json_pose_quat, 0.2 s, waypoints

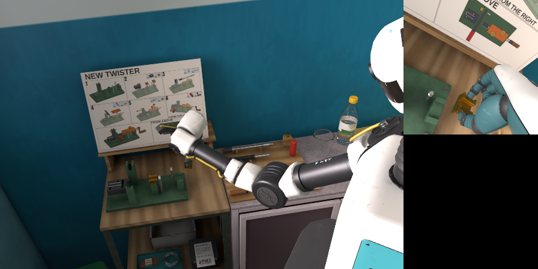R 624 -300 124, 0 17 -99, 55 -82 -14, 13, tips 16 27 124, 16 64 125, 6 45 63, -11 43 56, -22 42 51. Base. Camera 40 427 911, 47 -66 -59, -84 -54 -7
{"arm": {"position": [0.624, -0.300, 0.124], "rotation": [0.081, -0.955, -0.285, -0.024], "gripper": 0.013, "thumb": [0.016, 0.027, 0.124], "index": [0.016, 0.064, 0.125], "middle": [0.006, 0.045, 0.063], "ring": [-0.011, 0.043, 0.056], "little": [-0.022, 0.042, 0.051]}, "base": [0.000, 0.000, 0.000]}

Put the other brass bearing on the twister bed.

{"arm": {"position": [0.641, -0.272, 0.113], "rotation": [0.087, -0.937, -0.337, -0.032], "gripper": 0.000, "thumb": [0.018, 0.045, 0.119], "index": [0.018, 0.049, 0.120], "ring": [-0.010, 0.043, 0.056], "little": [-0.021, 0.042, 0.051]}}
